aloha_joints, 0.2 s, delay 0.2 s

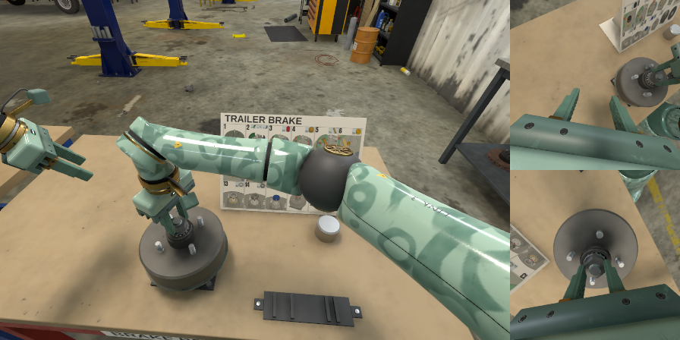R joints 80 -7 -81 64 -146 114 162, 477 87 987, 0 0 -100, -77 64 0, 32. L joints 87 51 -76 77 -103 84 -63, 594 275 1080, 25 -44 -86, -88 -47 -1, 56. Torso joints 381. Base. Head -12 42. Camera 134 -16 1425, 73 -15 -67, -21 -98 0
[1.511, 0.882, -1.334, 1.349, -1.800, 1.465, -1.094, 0.51, 1.403, -0.129, -1.410, 1.113, -2.542, 1.992, 2.823, 0.29, 0.381, 0.000, 0.000, 0.000, -0.208, 0.735]

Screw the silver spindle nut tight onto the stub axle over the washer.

[1.512, 0.882, -1.334, 1.351, -1.801, 1.465, -1.092, 0.51, 1.402, -0.130, -1.411, 1.111, -2.549, 2.003, 2.857, 0.41, 0.381, 0.000, 0.000, 0.000, -0.207, 0.735]
